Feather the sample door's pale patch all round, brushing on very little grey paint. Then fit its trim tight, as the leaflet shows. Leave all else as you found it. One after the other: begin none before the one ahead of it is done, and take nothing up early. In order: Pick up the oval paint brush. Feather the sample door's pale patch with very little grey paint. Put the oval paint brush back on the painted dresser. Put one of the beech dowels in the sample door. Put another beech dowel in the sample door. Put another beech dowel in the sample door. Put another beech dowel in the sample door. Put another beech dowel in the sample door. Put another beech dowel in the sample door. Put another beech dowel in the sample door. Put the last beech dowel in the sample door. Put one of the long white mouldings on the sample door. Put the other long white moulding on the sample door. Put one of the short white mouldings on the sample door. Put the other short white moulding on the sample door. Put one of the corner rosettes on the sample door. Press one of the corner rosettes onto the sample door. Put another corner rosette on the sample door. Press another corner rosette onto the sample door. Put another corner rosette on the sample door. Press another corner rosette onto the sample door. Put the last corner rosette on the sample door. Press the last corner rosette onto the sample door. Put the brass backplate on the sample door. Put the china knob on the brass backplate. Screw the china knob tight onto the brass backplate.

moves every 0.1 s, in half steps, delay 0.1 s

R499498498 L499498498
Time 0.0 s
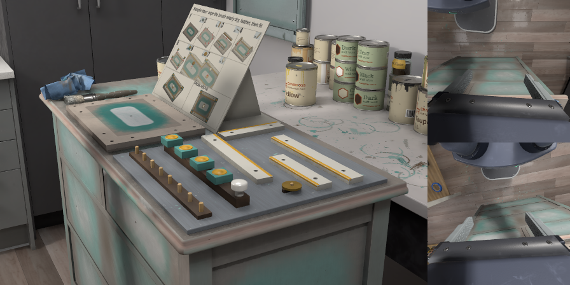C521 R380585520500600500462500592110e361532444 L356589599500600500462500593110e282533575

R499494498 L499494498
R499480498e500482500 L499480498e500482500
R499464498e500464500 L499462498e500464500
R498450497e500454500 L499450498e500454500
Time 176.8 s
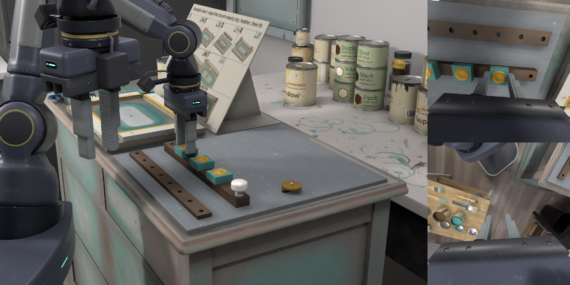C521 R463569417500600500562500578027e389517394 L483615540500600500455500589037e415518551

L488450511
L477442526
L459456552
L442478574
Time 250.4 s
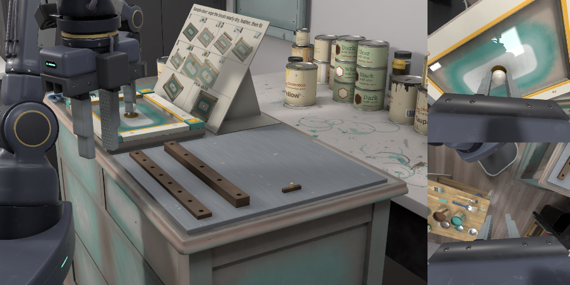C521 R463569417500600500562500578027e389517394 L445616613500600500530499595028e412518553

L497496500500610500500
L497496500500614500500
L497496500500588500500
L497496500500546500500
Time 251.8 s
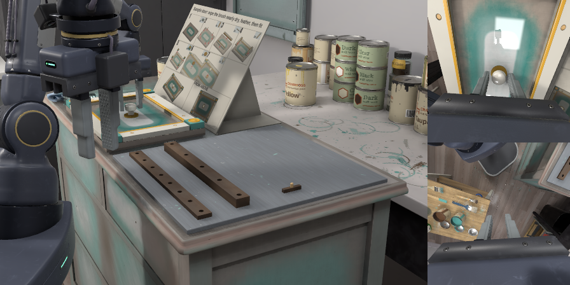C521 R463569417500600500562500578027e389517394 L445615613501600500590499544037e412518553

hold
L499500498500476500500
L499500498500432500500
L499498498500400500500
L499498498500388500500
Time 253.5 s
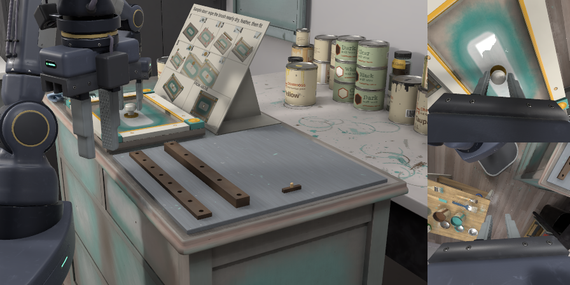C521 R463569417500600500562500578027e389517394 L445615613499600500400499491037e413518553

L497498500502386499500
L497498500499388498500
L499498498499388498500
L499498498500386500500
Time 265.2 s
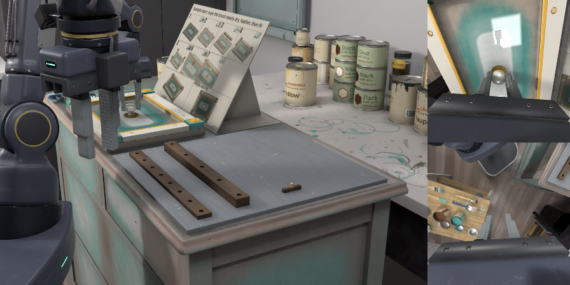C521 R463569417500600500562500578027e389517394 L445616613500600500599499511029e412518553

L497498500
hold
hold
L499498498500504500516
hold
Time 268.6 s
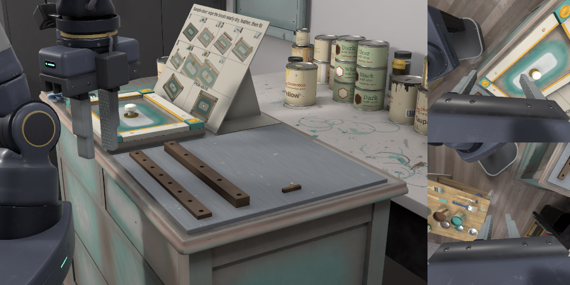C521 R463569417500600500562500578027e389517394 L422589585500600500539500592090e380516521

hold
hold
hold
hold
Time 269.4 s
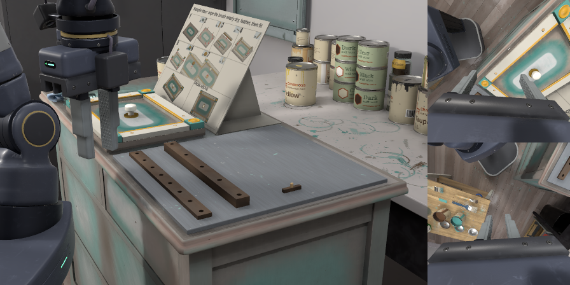C521 R463569417500600500562500578027e389517394 L422590585500600500539500592090e380516521

hold
hold
hold
hold
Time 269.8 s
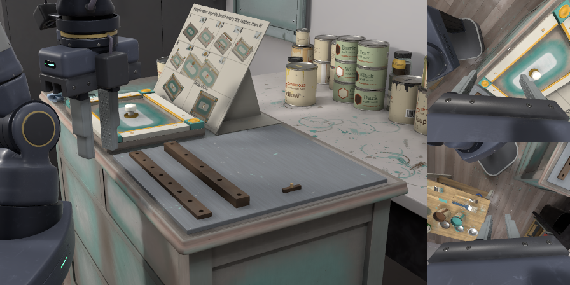C521 R463569417500600500562500578027e389517394 L422590585500600500539500592090e380516521

done
